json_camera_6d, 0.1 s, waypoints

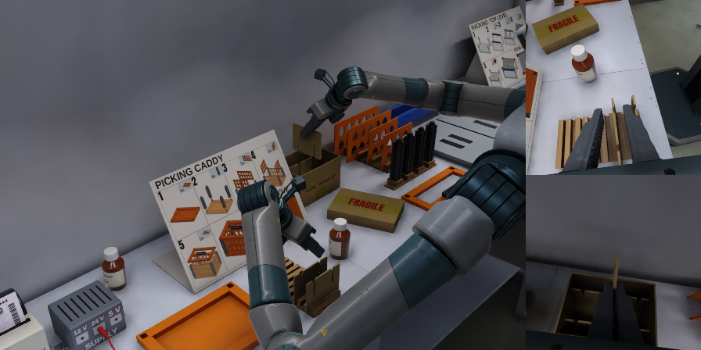R 130 -129 1799, -43 46 78, 72 -35 60, 3. L 116 171 1395, 49 46 74, 68 34 -65, 30. Base. Camera 985, -3 -87 -49
{"right": {"position": [0.130, -0.129, 1.799], "rotation": [-0.547, -0.817, 0.182, 0.721, -0.349, 0.599], "gripper": 0.003}, "left": {"position": [0.116, 0.171, 1.395], "rotation": [0.552, -0.820, 0.150, 0.678, 0.337, -0.653], "gripper": 0.030}, "base": [0.000, 0.000, 0.000]}

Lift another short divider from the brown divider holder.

{"right": {"position": [0.130, -0.122, 1.804], "rotation": [-0.547, -0.819, 0.173, 0.718, -0.354, 0.599], "gripper": 0.000}, "left": {"position": [0.117, 0.171, 1.395], "rotation": [0.550, -0.822, 0.150, 0.679, 0.335, -0.653], "gripper": 0.030}, "base": [0.000, 0.000, -0.001]}
